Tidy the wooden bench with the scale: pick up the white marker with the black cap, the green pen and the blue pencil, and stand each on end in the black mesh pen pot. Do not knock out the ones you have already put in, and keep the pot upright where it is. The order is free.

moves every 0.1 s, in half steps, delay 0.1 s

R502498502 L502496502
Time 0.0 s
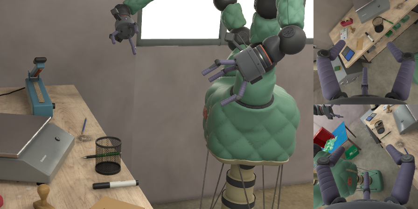C518 R477580680519538409402501480102e540511748 L542581538418558503503498600102e599490602

L497500504
L487508504502498500500
L472522507512488500500
R504496501 L457540510527474499460
L444558513545456499460
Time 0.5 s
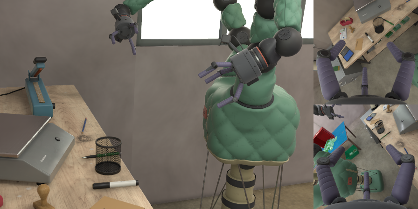C518 R477580680519538409402501480102e540511748 L538585539418557502497492600102e599491601

L438576516560442498460
L433592517569434500500
L431602519573430502500
L431612519575428505460
L433618517575428505460
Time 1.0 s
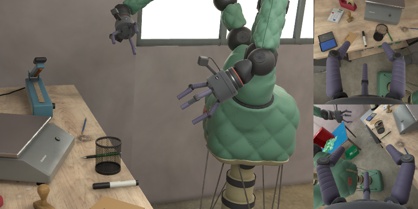C518 R478580680519538409402501480102e540511748 L525601541419558494461453579074e597495593

L434622515574426507479
L434622513572426508500
L434622511571428510500
L435622507569430512500
L438612502557440511500
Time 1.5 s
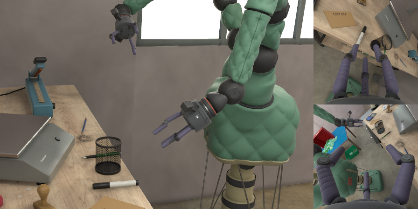C518 R478580680519538409402501480102e540511748 L509630544421560483438422510043e582512574

L445596497539458508500
L458572496522476504500
L470548496
L482526498
hold
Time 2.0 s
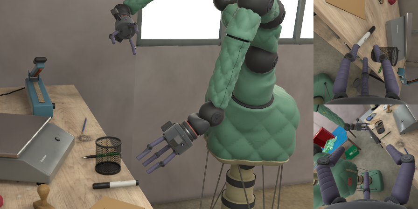C518 R478580680519538409402501480102e540511748 L500645543423560480442420484043e572525567

L498500500
hold
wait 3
L504494503
L504492503
hold
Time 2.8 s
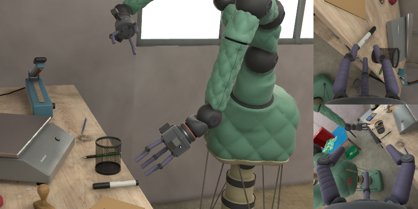C518 R478580680519538409402501480102e540511748 L499645543423560479442420484043e572526567

hold
hold
L492502498500498500500
L481510494
L467524491
L460534488
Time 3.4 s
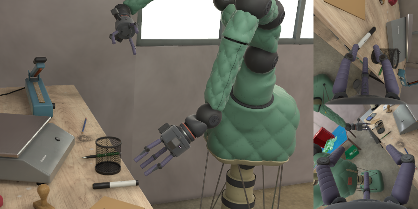C518 R478580680519538409402501480102e540511748 L498646542423560479442420484043e570527566

L463538491
L471536492
L484530497
L494524499500498500492
L500516502
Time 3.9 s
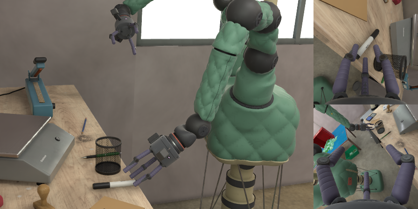C518 R477580680519538409402501480102e540511748 L491654540423561479442420484043e565534564

L502510500500500500486
L502508502
L502508502500500500460
R500498500 L500506500500500500464
L500498500
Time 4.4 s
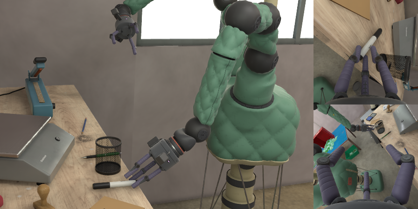C518 R478580680519538409402501480102e540511748 L491656540423560479442420484021e564537563

hold
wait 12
L502486502
L502470502498500500500
L500438502492506498500
L499410504485514495500
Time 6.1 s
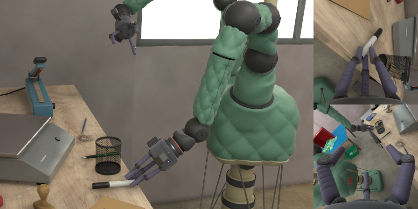C518 R477580680519538409402501480102e540511748 L491655540423560479442420484020e564536563

L496392507467534489500
L496386511450554484500
L494392511436568481500
L491402513430576482500
L491412513430578484500
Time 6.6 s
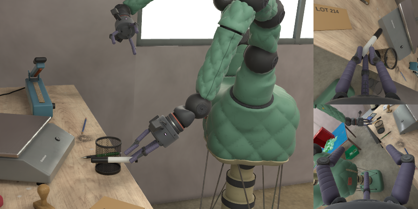C518 R478580680519538409402501480102e540511748 L490634542423562484436428527020e572517573

L491416514430578484500
L489418516429578486500
L486420518429578488500
L486424520431578490500
L484428519430580492500
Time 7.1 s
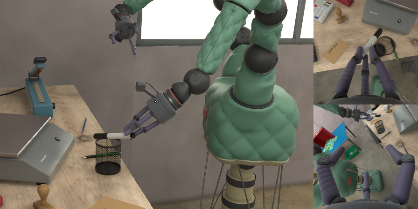C518 R477580680519538409402501480102e540511748 L487617545424565495463464586020e577507579

L483432521432580494500
L481438523431580496500
L481442523433580499500
L481448523433582499500
L481454525433582501500
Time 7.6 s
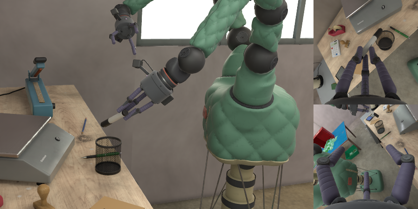C518 R477580680519538409402501480102e540511748 L482604549427568505519513597020e579502582

L481460525432582503500
L481468525434582505500
L481474525435582507500
L481484525437582508500
L481492525439580508500
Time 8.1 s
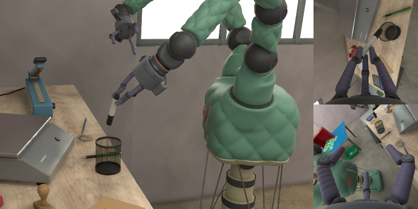C518 R477580680519538409402501480102e540511748 L478598553431571514565553554020e578501583

L481500523447572508500
L482508521456560507500
L486516518470540506500
L489518514483524505500
L496514511491512502500
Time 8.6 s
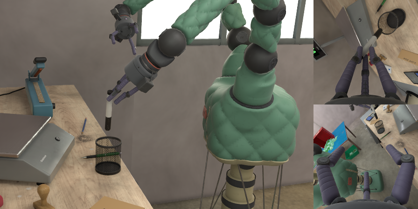C518 R477580680519538409402501480102e540511748 L474599557435573520575566502020e574504582

hold
hold
L502496502
hold
hold
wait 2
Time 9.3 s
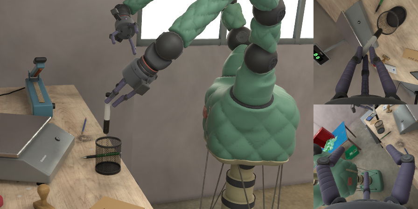C518 R477580680519538409402501480102e540511748 L473601558435573521575566498020e574504582

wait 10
L504498503
L502506502
L501516504
L498536508
L498556512
L497578516
L494590517
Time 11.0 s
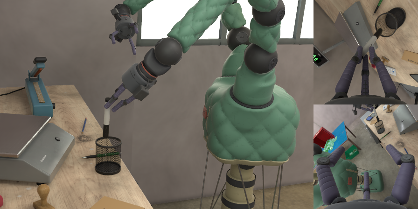C518 R477580680519538409402501480102e540511748 L473608559435573521575566498020e570508580

L496592518
L497584516
L497570514
L500556512
L500538508
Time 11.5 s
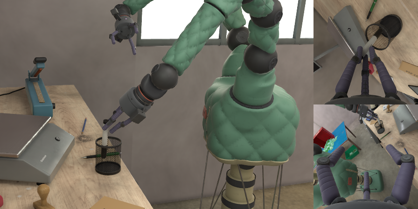C518 R477580680519538409402501480102e540511748 L471626562435573521575566498020e564518576

L501524506
L501510504
hold
hold
hold
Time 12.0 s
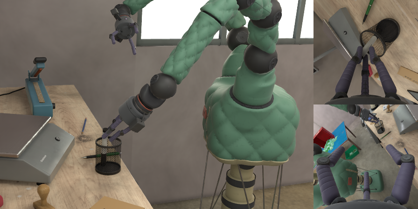C518 R477580680519538409402501480102e540511748 L471631563435573521575566498020e562520575

hold
L502496500
hold
L502496500500500500511
hold
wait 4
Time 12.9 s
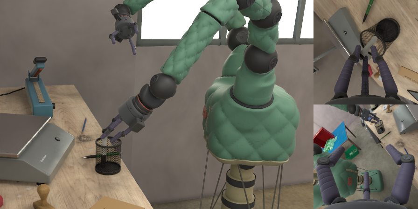C518 R477580680519538409402501480102e540511748 L471631563435573521575566498031e562520575

hold
hold
L508486502500498502500
L516474499498498502500
L533452500491502502500
L544436505481508502500
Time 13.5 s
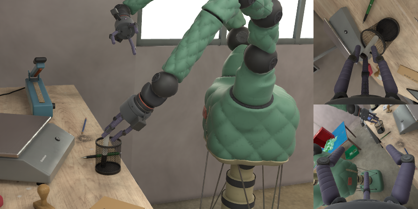C518 R477580680519538409402501480102e540511748 L472629562435573520574567498031e563519576

L549436512461524502500
L544448523439540500497
L542470537422546492500
L538488555413544485500
L536512575412540480500
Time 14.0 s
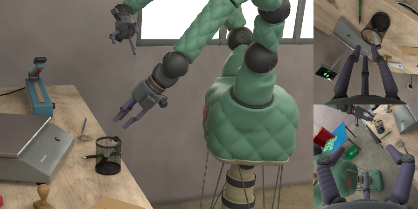C518 R478580680519538409402501480102e540511748 L481619566438578505570558459031e574508585

L530530586413540478500e467480530
L521538580418550479500e447494518
L514540562425562479500e443508511
L509534547431570480500e449516508
L505532538435574481500
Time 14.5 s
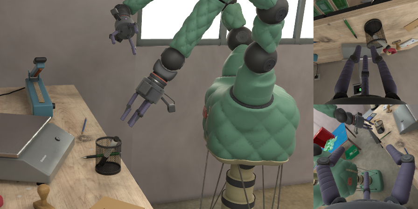C518 R477580680519538409402501480102e540511748 L486626581447581477551510415028e569504591

L503528533435576481500
L502528533436578481500
L500530533436578481500
L498532532436576483500
L496534530434576485500
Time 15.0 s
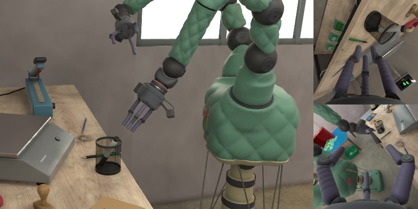C518 R478580680519538409402501480102e540511748 L486633588443577471497463407028e561508592

L494534529434576485500
L494536529434576485500
L491538527437572487500
L489540522443564489500
L486540518453552492500
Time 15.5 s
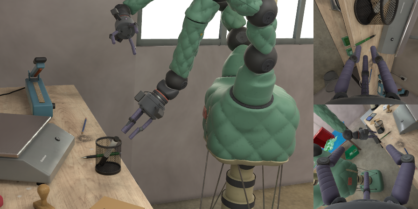C518 R477580680519538409402501480102e540511748 L483642595434569470447429453028e548519592

L485534511466536495500
L489528506480520498500
L492516500
L498508500498504500500
L500500500
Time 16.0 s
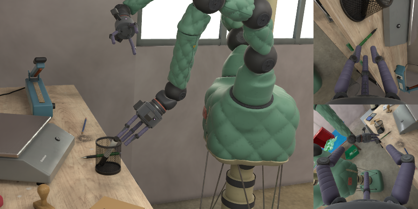C518 R477580680519538409402501480102e540511748 L481648596431566470440424474028e543525591

hold
L502496500500500500500
hold
L498500500
L489506496
L478514489
L469526483
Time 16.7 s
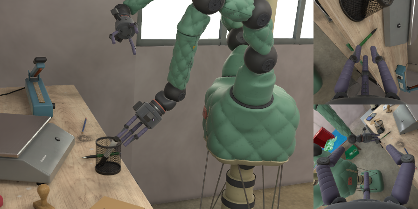C518 R478580680519538409402501480102e540511748 L480648595430566471440425475028e542527591

L465532483
L470532486
L479528492
L491522496
L498516500500500500494
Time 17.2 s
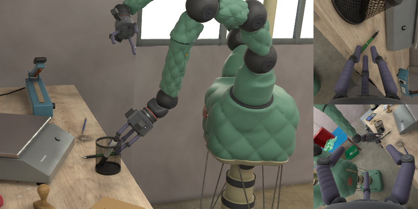C518 R477580680519538409402501480102e540511748 L473655592431566471439425475028e537533589

L502510500
L502506500500500500491
L502508500
L502508498500500500476
L500504498
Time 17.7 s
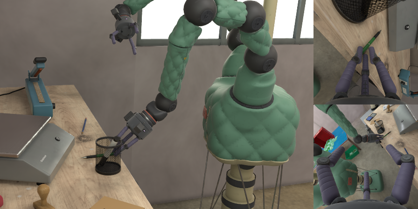C518 R478580680519538409402501480102e540511748 L473657593430566471440424475017e536535589

L500502498
hold
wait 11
L500490498
L500474498500498500500
L501440496506494501500
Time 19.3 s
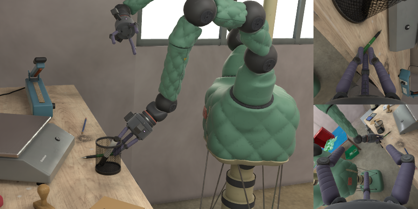C518 R477580680519538409402501480102e540511748 L473657592430566471440425475014e537534589

L503410496513484505500
L501390494532466513500
L502384492549446520500
L500390488562432525500
L499398485566424528500
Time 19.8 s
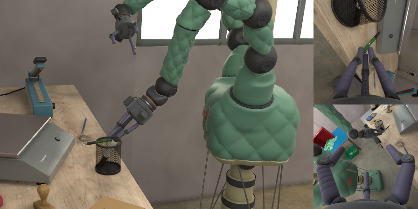C518 R478580680519538409402501480102e540511748 L473641591431566469450427454014e546520591

L499406484567422530500
L500410480567422532500
L500414478567422532500
L501416476567422534500
L499420473565422533500
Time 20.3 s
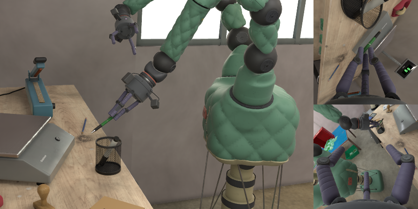C518 R477580680519538409402501480102e540511748 L473619587436568464509460409014e561505595

L500424471562422535500
L498428469562422535500
L498434469562420535500
L497438467562420537500
L499446465560420537500
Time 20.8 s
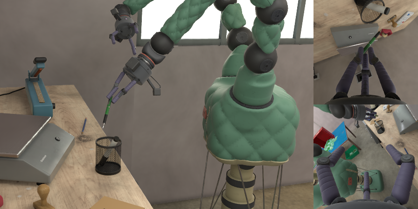C518 R477580680519538409402501480102e540511748 L472605581440570460563511423014e570500596

L499452465560420539500
L499458463558420538500
L499466465557420540500
L499472463555418540500
L499484465555420540500
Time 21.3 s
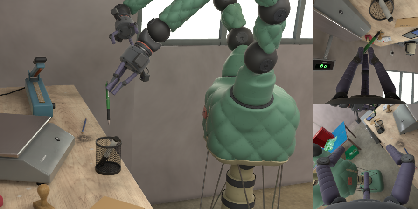C518 R477580680519538409402501480102e540511748 L471596573445572457583553483014e574498596

L499490465551422539500
L498500467546430536500
L498508469537442530500
L499516473524460521500
L500518480514476513500
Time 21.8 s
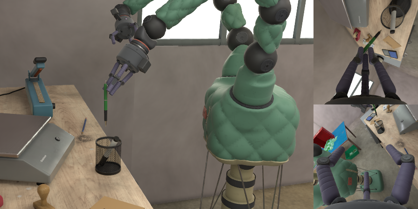C518 R477580680519538409402501480102e540511748 L470596566449573455560568542014e572500595

L502514488
L503504496504496503500
hold
hold
L502498500
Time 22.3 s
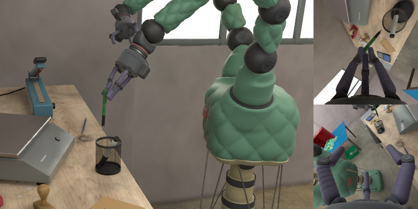C518 R477580680519538409402501480102e540511748 L470599564450573454554568549014e571501595

hold
hold
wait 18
L504504499
L505516497
L503540495
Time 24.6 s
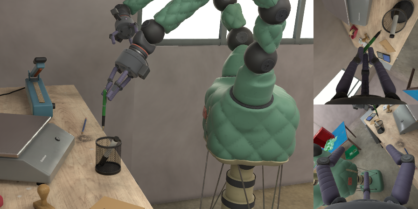C518 R477580680519538409402501480102e540511748 L470599564450573454554568549014e571502594

L501564494
L499586496
L498598498
L500598500
L500592502
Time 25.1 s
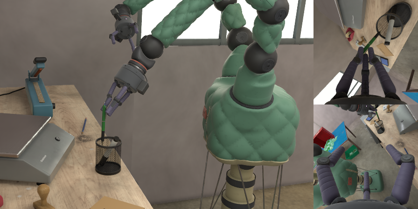C518 R477580680519538409402501480102e540511748 L470615562450574454555568549014e563511592

L500576502
L500562502
L502542502
L502528500
hold
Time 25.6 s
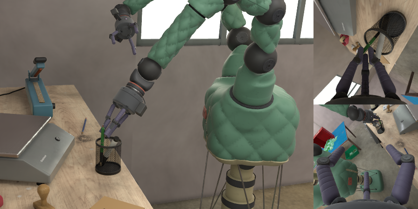C518 R477580680519538409402501480102e540511748 L469630562450573454554568549014e557519591

hold
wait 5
L502496502500500500510
hold
hold
hold
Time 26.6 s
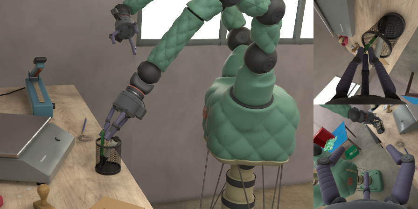C518 R477580680519538409402501480102e540511748 L469631563450573454554568549021e556519591

hold
hold
hold
hold
R494504501 L507488504
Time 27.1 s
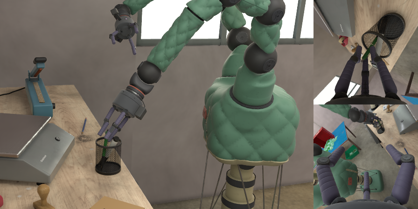C518 R477580680519538409402501480102e540511748 L469631563450573454555568549024e556519591

R484512501502502498500 L514476509
R462532505507506495500 L530452514
R445550507512510490460 L546430515
R428574512520516484460 L568406506498494502500
R415592516524520480460 L589396495497486504540
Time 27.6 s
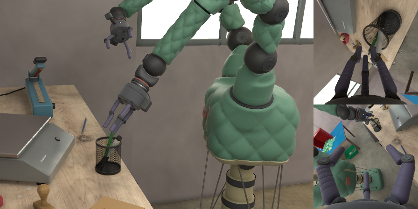C518 R471586681517541410402506484102e536515748 L474623564450573454554568549024e562514592

R411606517527524479500 L607396477495474505540
R413614517527524479460 L616404460493464507540
R415618518525526478460 L622414441490458508540
R420622514525526478460 L624424429488454508540
R425626509524528480500 L624432419489456506540
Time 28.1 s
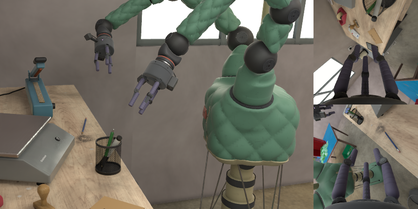C518 R451612684511556418403524504033e519533744 L498602556458568439538574556050e587501598

R430628504526528481500 L624440413489458504540
R438630494526528481500 L623446408491460504537
R446626483524528480500 L623452405491462502500
R462612474519522486500 L622456400491464502500
R475592471512516492500 L623462398489468502500
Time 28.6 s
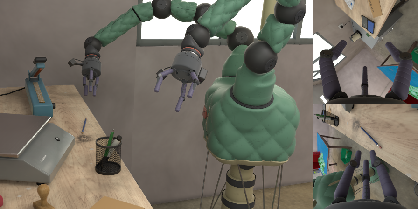C518 R438636683506567426409535524026e511549739 L520593539473563427521578559102e599497602

R489564473 L621464396491470502500
R496538479 L621468396492474500500
R500518488 L617470395494480501500
L612474398494486499500
L600476410496490499500
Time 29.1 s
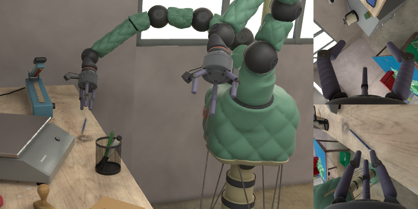C518 R436648678504569428412536530026e507559734 L546586516487558420509582557102e605494609

L582482425
L560486445
L540490463
L524494482500498500500
hold
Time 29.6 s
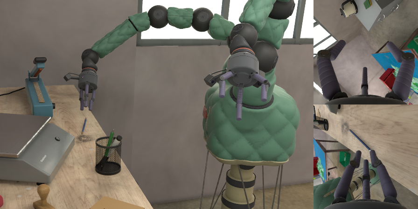C518 R436648678504570428412536530026e507559734 L558584504489557419508582557102e604494610

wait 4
R504496503
R504494503
L502496500
R504494503
hold
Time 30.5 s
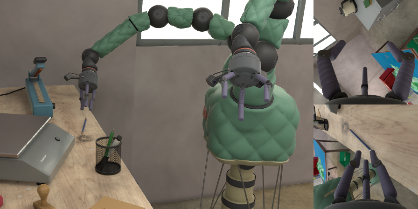C518 R436648678504570428412536530026e507558734 L559584504489557419508582557102e603494610

hold
hold
R502502490
R502510478
R504522462500498500500
R505532456
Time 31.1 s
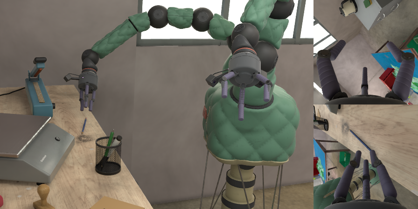C518 R436649675504570428412536530026e507560733 L559583504489557419508582557102e603494610

R504536458
R504534468
R504528480
R504522493500500500493
R502514498
